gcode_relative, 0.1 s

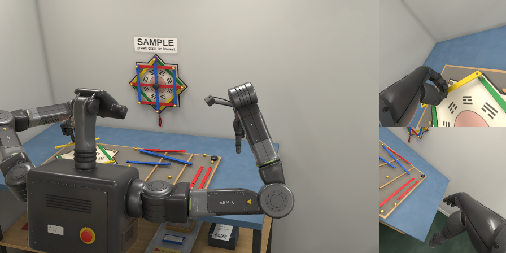R 365 -412 277, 0 0 -100, 100 0 0, 96, tips 15 -12 123, 21 106 124, 4 106 125, -13 107 122, -28 104 102. L 638 394 74, 5 3 -100, -67 -74 -6, 0, tips 15 -42 123, 23 -53 124, 6 -57 126, -10 -43 56, -22 -42 51. Base. Camera -836 -599 853, 88 27 -39, 28 -96 -3

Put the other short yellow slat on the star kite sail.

T2 G91 G1 X-0.3 Y0.2 Z-1.2 A0.5 B0.0 C0.2 S0.0
